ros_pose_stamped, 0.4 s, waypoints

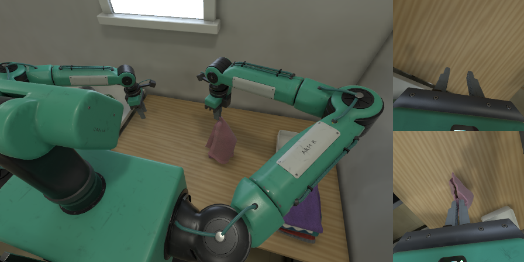R 539 -145 268, 0 0 -100, 93 -36 0, 4. L 564 224 174, -1 -10 -99, -94 -33 5, 38. Base. Camera -28 -255 871, 60 22 -77, 28 -96 -5
right_pose: {position: {x: 0.5392, y: -0.1446, z: 0.2679}, orientation: {x: -0.823, y: -0.568, z: -0.002, w: 0.001}}
right_gripper: {position: 0.0044}
left_pose: {position: {x: 0.5644, y: 0.2237, z: 0.1735}, orientation: {x: 0.816, y: -0.576, z: 0.024, w: 0.045}}
left_gripper: {position: 0.0383}
base: {forward: 0.0000, left: 0.0000, turn_left: 0.000}

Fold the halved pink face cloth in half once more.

right_pose: {position: {x: 0.5250, y: -0.1247, z: 0.3200}, orientation: {x: -0.892, y: -0.452, z: 0.002, w: 0.002}}
right_gripper: {position: 0.0000}
left_pose: {position: {x: 0.5643, y: 0.2237, z: 0.1734}, orientation: {x: 0.816, y: -0.576, z: 0.024, w: 0.045}}
base: {forward: 0.0001, left: 0.0000, turn_left: 0.000}
